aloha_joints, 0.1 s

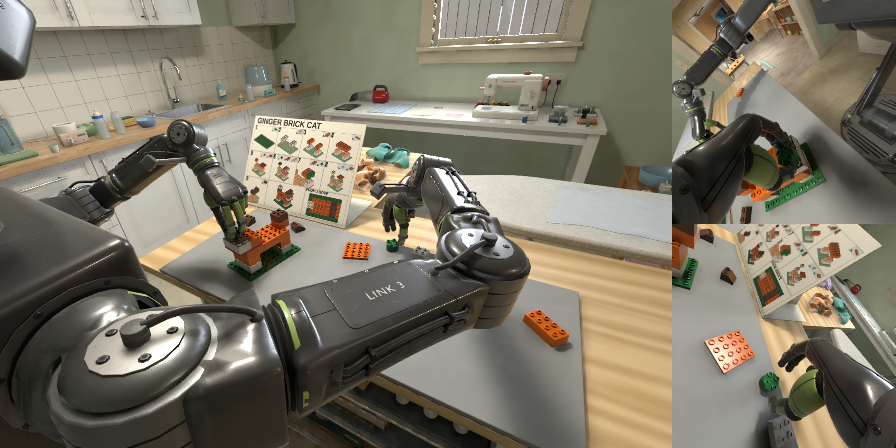R joints 83 35 -82 65 96 -55 -20, 640 -164 59, 1 2 -100, 69 72 2, 46, tips 15 17 124, 24 77 126, 6 77 125, -10 40 66, -22 39 59. L joints 61 45 -44 108 105 -91 -42, 399 140 123, -1 -3 -100, 17 98 -3, 23, tips 15 -29 124, 24 -67 125, 6 -68 125, -10 -43 56, -22 -41 51. Torso joints 373. Base. Camera 0 -407 490, 72 47 -51, 52 -86 -6
[1.065, 0.791, -0.767, 1.878, 1.831, -1.581, -0.726, 0.24, 0.015, -0.029, 0.124, 0.024, -0.067, 0.125, 0.006, -0.068, 0.125, -0.010, -0.043, 0.056, -0.022, -0.041, 0.051, 1.446, 0.602, -1.426, 1.131, 1.672, -0.959, -0.355, 0.47, 0.015, 0.017, 0.124, 0.024, 0.077, 0.126, 0.006, 0.077, 0.125, -0.010, 0.040, 0.066, -0.022, 0.039, 0.059, 0.373, 0.000, 0.000, 0.000]

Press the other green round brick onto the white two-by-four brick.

[1.064, 0.792, -0.767, 1.877, 1.830, -1.581, -0.727, 0.09, 0.017, -0.056, 0.114, 0.022, -0.052, 0.120, 0.006, -0.054, 0.120, -0.010, -0.042, 0.056, -0.021, -0.041, 0.052, 1.440, 0.600, -1.426, 1.130, 1.667, -0.953, -0.357, 0.47, 0.015, 0.016, 0.124, 0.024, 0.077, 0.125, 0.006, 0.077, 0.125, -0.010, 0.040, 0.067, -0.021, 0.039, 0.059, 0.373, 0.000, 0.000, 0.000]
